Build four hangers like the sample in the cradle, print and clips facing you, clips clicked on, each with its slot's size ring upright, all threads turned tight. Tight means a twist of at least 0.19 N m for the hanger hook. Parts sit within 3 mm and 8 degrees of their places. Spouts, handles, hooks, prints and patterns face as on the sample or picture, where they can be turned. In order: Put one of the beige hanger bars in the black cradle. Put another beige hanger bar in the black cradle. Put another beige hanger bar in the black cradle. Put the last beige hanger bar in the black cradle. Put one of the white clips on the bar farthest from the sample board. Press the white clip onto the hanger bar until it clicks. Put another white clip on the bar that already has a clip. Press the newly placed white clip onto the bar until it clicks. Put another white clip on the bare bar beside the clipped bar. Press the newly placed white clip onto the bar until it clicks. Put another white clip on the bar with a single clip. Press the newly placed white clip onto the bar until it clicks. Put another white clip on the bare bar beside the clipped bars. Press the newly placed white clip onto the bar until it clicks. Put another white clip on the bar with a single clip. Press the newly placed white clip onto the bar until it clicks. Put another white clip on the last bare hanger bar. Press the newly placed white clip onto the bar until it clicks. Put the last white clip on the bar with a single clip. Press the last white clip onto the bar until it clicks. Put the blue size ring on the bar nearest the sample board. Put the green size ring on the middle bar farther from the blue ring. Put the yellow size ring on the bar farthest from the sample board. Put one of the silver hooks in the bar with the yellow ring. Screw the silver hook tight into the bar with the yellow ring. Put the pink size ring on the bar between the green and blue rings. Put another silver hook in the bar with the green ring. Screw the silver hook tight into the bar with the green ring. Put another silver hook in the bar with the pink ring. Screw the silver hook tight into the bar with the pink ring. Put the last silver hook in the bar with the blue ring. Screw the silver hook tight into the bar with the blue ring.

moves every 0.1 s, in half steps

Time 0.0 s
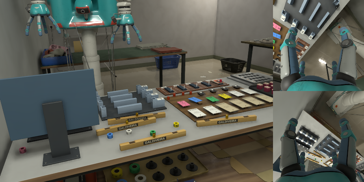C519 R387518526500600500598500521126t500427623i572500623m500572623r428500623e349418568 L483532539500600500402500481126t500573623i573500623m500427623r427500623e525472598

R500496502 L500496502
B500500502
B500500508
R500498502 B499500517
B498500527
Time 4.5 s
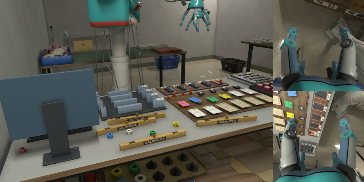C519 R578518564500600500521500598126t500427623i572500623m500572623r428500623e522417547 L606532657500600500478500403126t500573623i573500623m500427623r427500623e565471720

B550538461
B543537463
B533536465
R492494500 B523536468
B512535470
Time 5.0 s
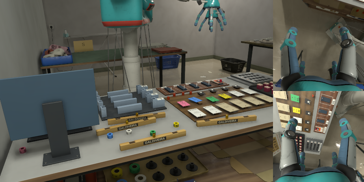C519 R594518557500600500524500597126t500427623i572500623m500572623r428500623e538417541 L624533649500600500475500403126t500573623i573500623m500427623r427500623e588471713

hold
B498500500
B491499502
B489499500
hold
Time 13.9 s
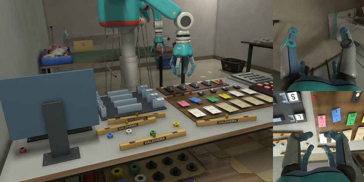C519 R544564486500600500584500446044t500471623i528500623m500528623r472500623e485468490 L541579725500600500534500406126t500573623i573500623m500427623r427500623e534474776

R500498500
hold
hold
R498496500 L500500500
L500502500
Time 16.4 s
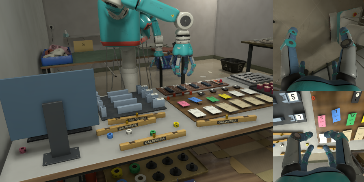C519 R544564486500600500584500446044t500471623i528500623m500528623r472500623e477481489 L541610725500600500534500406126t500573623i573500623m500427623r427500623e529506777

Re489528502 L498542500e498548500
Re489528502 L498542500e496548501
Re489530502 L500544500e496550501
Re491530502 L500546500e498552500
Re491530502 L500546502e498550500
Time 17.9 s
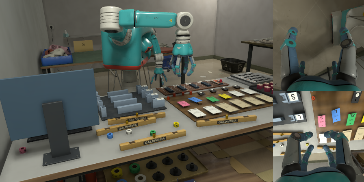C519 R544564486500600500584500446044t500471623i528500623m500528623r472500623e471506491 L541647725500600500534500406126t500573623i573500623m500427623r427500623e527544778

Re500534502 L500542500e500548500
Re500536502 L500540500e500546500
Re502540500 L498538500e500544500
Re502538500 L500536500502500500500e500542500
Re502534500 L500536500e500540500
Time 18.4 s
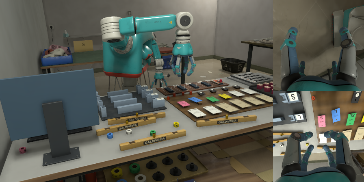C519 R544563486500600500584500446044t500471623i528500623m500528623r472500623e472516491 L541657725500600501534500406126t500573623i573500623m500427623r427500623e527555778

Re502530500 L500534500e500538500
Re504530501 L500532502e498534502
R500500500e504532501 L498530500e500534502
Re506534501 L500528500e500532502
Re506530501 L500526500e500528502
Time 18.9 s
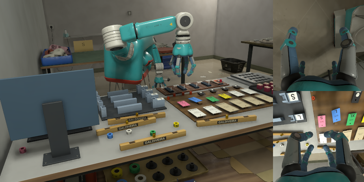C519 R544564486500600500584500446044t500471623i528500623m500528623r472500623e473524492 L541666725500600501535501406126t500573623i573500623m500427623r427500623e527565778

Re504524501 L500524500e500526500
Re504520501 L498522500e498524500
Re504520499 L498520500e496524499
Re504518499 L500518500e498522502
Re504516501 L500516500e498518500
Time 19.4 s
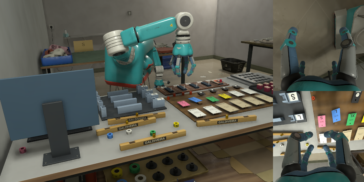C519 R544564486500600500584500446044t500471623i528500623m500528623r472500623e474530492 L541672725500600501535501406126t500573623i573500623m500427623r427500623e527571778

Re502514500 L500512500e498516502
R498500500 L500510500e493514503
L500508500
Re502506500 L500504500e498508502
L500502500e498506502
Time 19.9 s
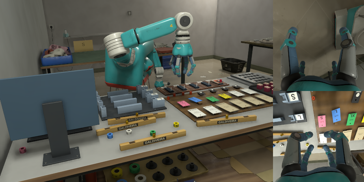C519 R544564486500600500584500446044t500471623i528500623m500528623r472500623e475532492 L541675725500600501535501406126t500573623i573500623m500427623r427500623e526574778

hold
hold
hold
hold
R513508486498486500500t500501500i499500500m500499500r501500500
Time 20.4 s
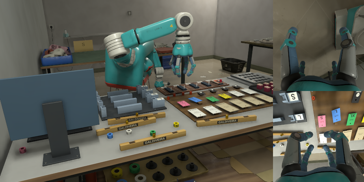C519 R544564486500600500585500447044t500471623i528500623m500528623r472500623e475533492 L541675725500600501535501406126t500573623i573500623m500427623r427500623e526575778

R530518471496468499500
R549532454494444501500
R562542440491422502500
R570546432489410504500
R571546428487406506500
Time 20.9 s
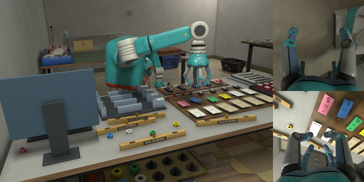C519 R557573473500600494600500498042t500472623i527500623m500528623r472500623e488537491 L541675725500600501535501406126t500573623i573500623m500427623r427500623e526575778

R573548426487402506500
R572546428488404508500
R570546430488414510500
R565546435488428508500
R548544448491450504500
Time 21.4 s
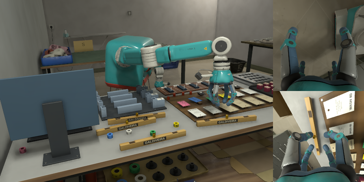C519 R578588453501599485567510574042t500472623i527500623m500527623r473500623e512546496 L541675725500600501535501406126t500573623i573500623m500427623r427500623e526575778

R531540463493472503500
R516528481
R505514493
hold
hold
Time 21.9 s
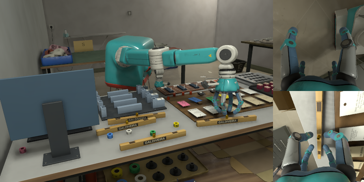C519 R581593449502599483561512578042t500472623i527500623m500527623r473500623e521549500 L541675725500600501535501406126t500573623i573500623m500427623r427500623e526575778

R500498500
hold
hold
R500508502
R500522502502498500500
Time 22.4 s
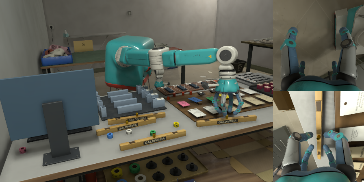C519 R581595449502599483561512578042t500472623i527500623m500527623r473500623e521549500 L541675725500600501535501406126t500573623i573500623m500427623r427500623e526575778

R500530500
R501528496
R501522496
R500516498t500504500i496500500m500496500r504500500
Rt500511500i489500500m500489500r511500500
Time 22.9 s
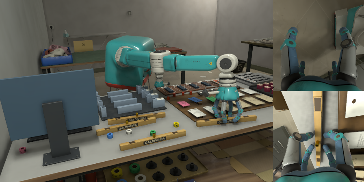C519 R581602449502599484561512579038t500475623i526500623m500526623r474500623e522553500 L541675725500600501535501406126t500573623i573500623m500427623r427500623e526575778

R498502500t500508497i488500496m500488496r512500496
Rt500502500i498500500m500498500r502500500
Rt500502499i498500499m500498499r502500499
Rt500514494i481500490m500481490r520500490
Rt500525484i465500475m500465475r535500475
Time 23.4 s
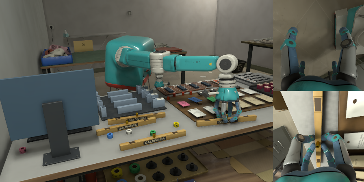C519 R581602449502599484561512579020t500484621i517500621m500517621r484500621e522553500 L541675725500600501535501406126t500573623i573500623m500427623r427500623e526575778

Rt500528480i462500467m500462467r538500467
Rm500462467r536500469
Rt500525482
Ri462500467
hold
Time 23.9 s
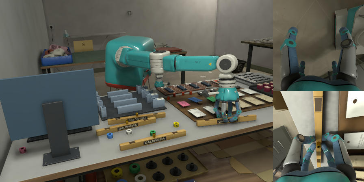C519 R581602449502599484561511579018t500485620i516500621m500517622r484500621e522553500 L541675725500600501535501406126t500573623i573500623m500427623r427500623e526575778

Re504512501
hold
Re502518502
hold
Re507516503
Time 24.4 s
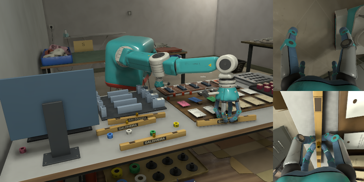C519 R581602448502599484561511579018t500485620i516500621m500517622r484500621e522556500 L541675725500600501535501406126t500573623i573500623m500427623r427500623e526575778

R500496500
R500486502e501506504
R499470506e496498501
R496450509500508498500t500524483i462501466m500462465r536501469
R494432511500518498500
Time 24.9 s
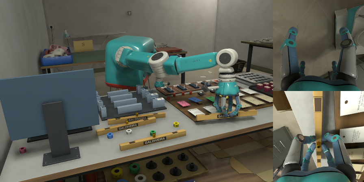C519 R581595450502599484564511576018t500485620i516500621m500517622r484500621e522557500 L541675725500600501535501406126t500573623i573500623m500427623r427500623e526575778

R472436517503534494500
R447454523503552493500
R422472524506568491500i462501466r536501469
R409482530506582489500i462501466r536501469e388514457
R400488532508592487500i462501466r536501470
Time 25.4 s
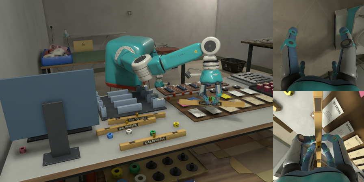C519 R564586456501599486596503529018t500485620i516500621m500517622r484500621e504557491 L541675725500600501535501406126t500573623i573500623m500427623r427500623e526575778

R394492533508596487500i462501466r536501470
R402494533508590489500i462501466r536501470
R415494529507578493500t500524484i462501466r536502470
R424494524507570493500i462502466r536502470
R431494522507564495500i462502466r536502470
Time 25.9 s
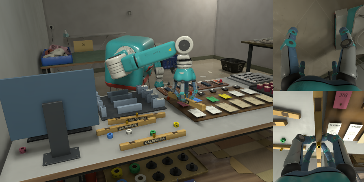C519 R541585463501600491590495456018t500485620i516500621m500517622r484500621e476554488 L541675725500600501535501406126t500573623i573500623m500427623r427500623e526575778

R439494523505558497500i462502466r536502470e431470509
R445496520505554497500i462502466r536502470e448494507
R446496518505552497500i462502466r536502470e455526504
R431494522505564497500i462502465m501462464r536502470
R414492527505580497500i462502465r536502470e440568507
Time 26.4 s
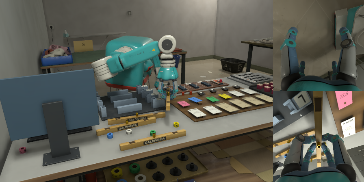C519 R524584469500600495553495415018t500485620i516500621m500517622r484500621e461556489 L541675725500600501535501406126t500573623i573500623m500427623r427500623e526575778

R403492529505590497500i462502465r536502470e424540516 Le500500500
R403492531507592497500i462502465r536502470e412508526 Le502502498
R402492533506592499500i462502465r536502470e409494532 Le502500500
R400490532506590499500t500523484i462502465r536502470e405490539 Le500498500
R403498529504574499500i462502465r536502470e413498543 Le500500500
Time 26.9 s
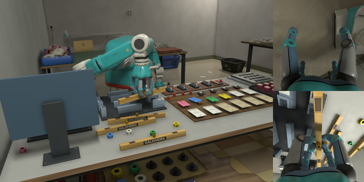C519 R497582477500600499473499404018t500485620i516500621m500517622r484500621e438560496 L541675725500600501535501406126t500573623i573500623m500427623r427500623e526575778

R412506526504554501500i462502465r536502470e418508546
R437516519502532502500i462502465m501461464r536503470e440506538
R465526512i462502465r536503470e458494529
R487522506i462502465m501461463r536503470e474492518
R496510501i462502464m501461463r536503470e488494508
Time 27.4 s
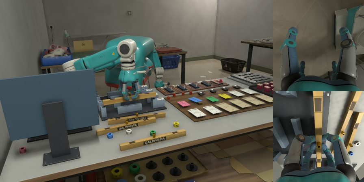C519 R485587481500600500455500411018t500485620i516500621m500517622r484500621e423560505 L541675725500600501535501406126t500573623i573500623m500427623r427500623e526575778

Rt500523485i462502465m501461463r536503470
R500500500i462502465m501461463r536503471
Ri462502465m501461463r536503471
Ri462503465m501461463r536503471
Ri462503465m501461463r536503471
Ri462503465r536503471
Ri462503464m501461462r536503470
Ri462503464m501461462r536503470
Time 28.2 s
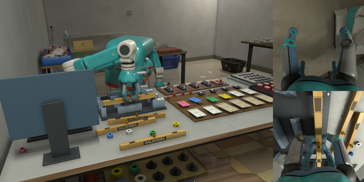C519 R485588481499600500455500411018t500485620i516500621m500516622r484500621e423560505 L541675725500600501535501406126t500573623i573500623m500427623r427500623e526575778

R502498500i462503464m501461462r536503471
Ri462503464m501461462r536503471
Ri462503464m501461462r536503471
Ri462503464m501461462r536503471
R498498500500500498500i462503464m501461462r536503471
R494502497500502498500t500522485i462503464m501461461r536503471
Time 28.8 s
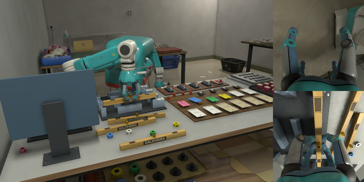C519 R486588481500600500455500411018t500485620i516500621m500516622r484500621e423560505 L541675725500600501535501406126t500573623i573500623m500427623r427500623e526575778

R493508497i462503464m501461461r536503471
R494514497498502498500i462503464r536503471
R498516500i462503464m501461462r536503471
R500512500500500500500t500522486i462503464m501461461r536503471
R500508500i462503464m501461461r536503470
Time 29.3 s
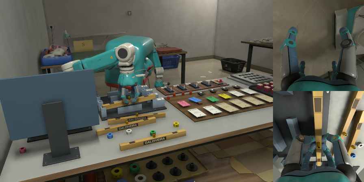C519 R485591480501600500454500411018t500485620i516500621m500516622r484500621e421562506 L541675725500600501535501406126t500573623i573500623m500427623r427500623e526575778

Ri463503465m501461461r536503470
Ri463503465r536503470
Ri463503465m501462462r536503470
Ri463503465m501462462r536503470
R500504500i463503465m501461462r536503471
R500494500i463503465m501461461r536503470
R500484500499500504500i463503465r536503470
R500480500497500507500i462503464m501462462r536504470
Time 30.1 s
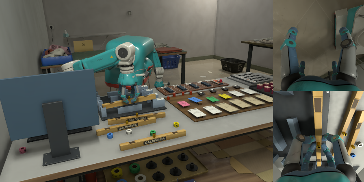C519 R485590480501600500454500411018t500485621i516500621m500516621r484500621e422561506 L541675725500600501535501406126t500573623i573500623m500427623r427500623e526575778

R500484502496498509500i462503464m501462462r536504470
Ri462503464r536504471
R500496500500500502500i462503464r536504471
Ri462503464r536504471
Ri462503464r536504471
R500500500i462503464r536504471
